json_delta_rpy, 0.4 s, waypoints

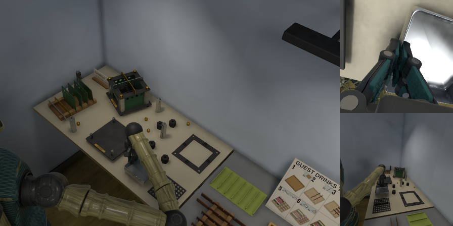R 418 -537 827, 0 1 -100, -66 -75 -1, 3. Base. Camera -675 -595 2332, 69 -7 -72, -2 -100 8

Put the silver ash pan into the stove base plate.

{"arm": {"position": {"x": 47.3, "y": 39.6, "z": 63.3}, "rotation": {"roll": -0.3, "pitch": 0.1, "yaw": -0.2}, "grip": 0.00}}
